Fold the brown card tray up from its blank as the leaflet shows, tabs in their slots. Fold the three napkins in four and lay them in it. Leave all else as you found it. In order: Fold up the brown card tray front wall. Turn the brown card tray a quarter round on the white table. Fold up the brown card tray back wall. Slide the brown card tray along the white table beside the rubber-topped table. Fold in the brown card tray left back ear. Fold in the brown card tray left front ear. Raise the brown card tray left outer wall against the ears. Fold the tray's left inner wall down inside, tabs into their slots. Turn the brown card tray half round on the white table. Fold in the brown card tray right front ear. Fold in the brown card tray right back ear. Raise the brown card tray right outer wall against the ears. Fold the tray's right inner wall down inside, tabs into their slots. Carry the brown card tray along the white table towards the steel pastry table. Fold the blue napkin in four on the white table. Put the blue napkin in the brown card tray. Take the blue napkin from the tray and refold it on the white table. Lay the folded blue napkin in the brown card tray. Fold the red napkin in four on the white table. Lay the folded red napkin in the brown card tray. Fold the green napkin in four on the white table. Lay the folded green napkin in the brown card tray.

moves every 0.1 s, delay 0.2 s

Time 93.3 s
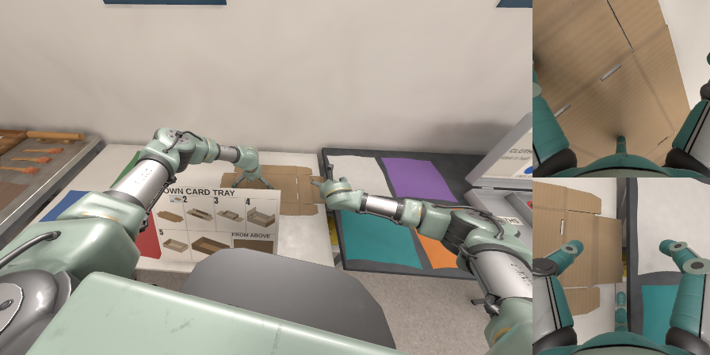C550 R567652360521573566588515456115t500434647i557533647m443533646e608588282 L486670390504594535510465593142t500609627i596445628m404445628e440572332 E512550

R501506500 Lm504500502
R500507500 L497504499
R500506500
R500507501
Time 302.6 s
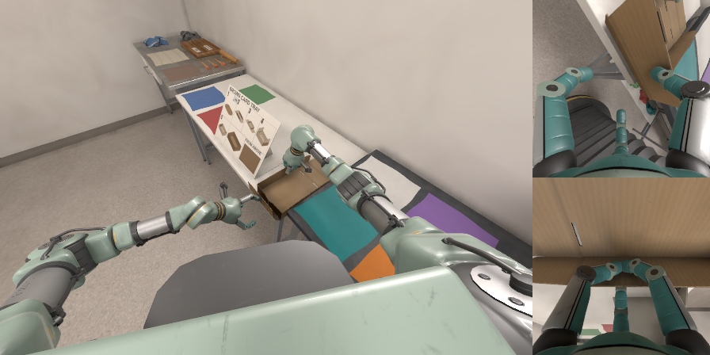C552 R529662387489598514401491489000t500495645i506503645m490505645e565601315 L485654330557571541557429542078t500549647i540477647m461477647e390602272 E490552

L506498503
L507497504t500509499
L507497503
L507497504t500503500
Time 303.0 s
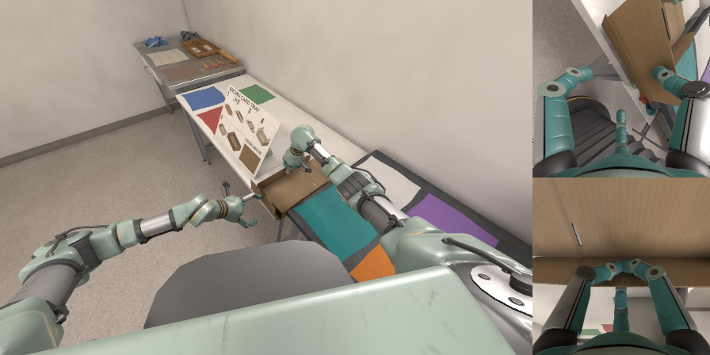C552 R529662387489598514401491489000t500495645i506503645m490505645e565601315 L486654332557571541557429542097t500558647i548472647m451472647e392602274 E490552

L506498503501500500500
L506498503
L506498503
L507497503t500499500
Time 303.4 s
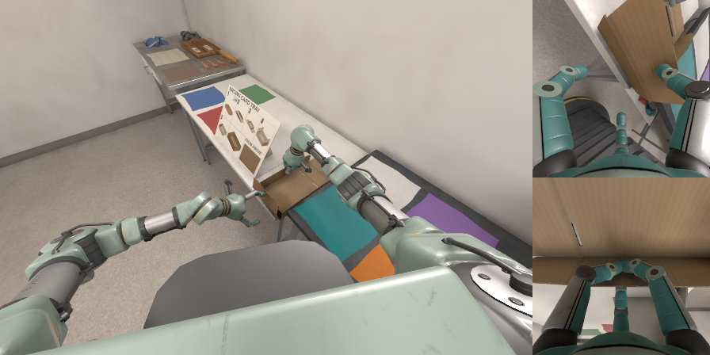C552 R528662387489598514401491489000t500495645i506503645m490505645e565601315 L488653333557571541557429542105t500562647i552470647m448470647e393603275 E490552

L507497504t500497500i499501500m501500500
L507497504t500494500i496503500m505502500
L506498503t500487500i486508500m514508500
L506498503500500501500t500479498i475514497m525514497
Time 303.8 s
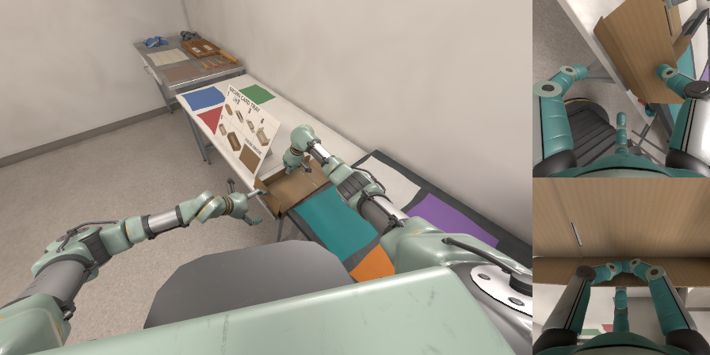C552 R528662387489598514401491489000t500495645i506503645m490505645e565601315 L491653335558570542557429541104t500561647i552470647m448470647e395603277 E490552

L506498503t500503500i503498500m497498500
L507498504t500512500
L507498503t500517500
L507498503t500511499
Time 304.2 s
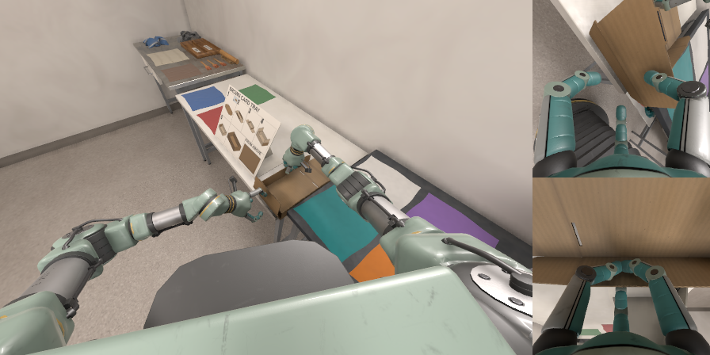C552 R528662387489598514401491489000t500495645i506503645m490505645e565601315 L492653336557571542558429541068t500545646i535480646m465479646e397603278 E490552

L506498503
L506498504499500501500t500503500
L506498504
L507497504t500499501
